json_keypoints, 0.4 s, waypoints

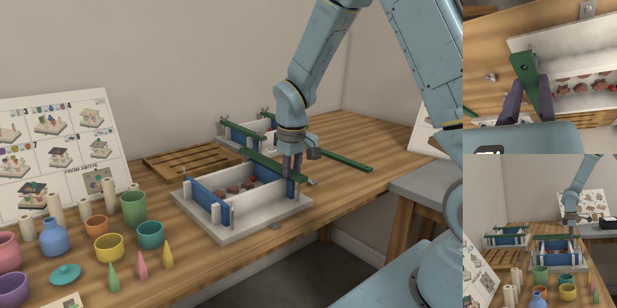R 475 -9 894, 1 0 -100, -1 100 0, 25. Camera -42 525 1251, 75 -53 -39, -58 -82 -1
{"arm": {"points": [474.2, -9.8, 1013.8, 475.4, -31.7, 893.8, 475.0, 13.0, 893.9]}}

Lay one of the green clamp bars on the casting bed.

{"arm": {"points": [474.7, -9.1, 1001.9, 475.6, -26.3, 881.9, 475.4, 8.5, 881.9]}}
